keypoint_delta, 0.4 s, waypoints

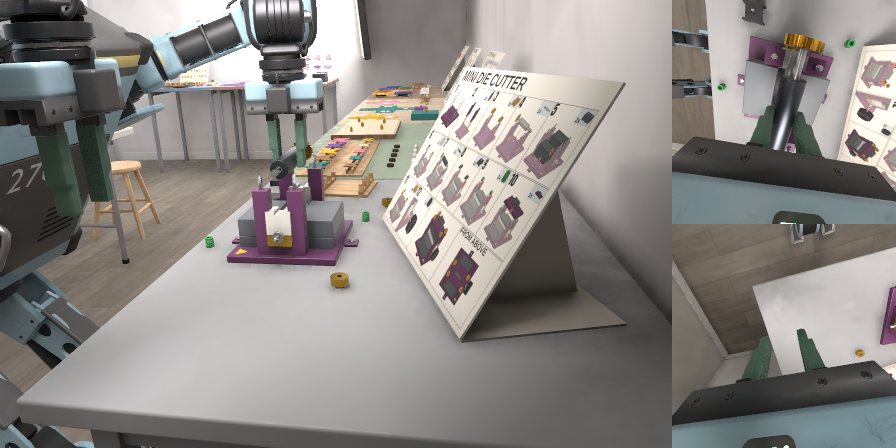R -242 124 469, 0 100 -1, 18 1 98, 37. L -81 168 808, 0 100 0, 98 0 -18, 28. Base. Camera 311, -1 33 94, 100 4 0

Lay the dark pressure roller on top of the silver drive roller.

R500500500 L499515507490500495512501491 B500500500
